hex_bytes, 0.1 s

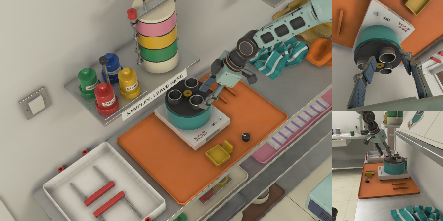R 37 1290 1078, -49 87 5, -5 3 -100, 62. Base. Camera 1474, -6 78 62, 100 7 0

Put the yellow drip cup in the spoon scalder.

8BA8B78067F08B16F88CE800800800
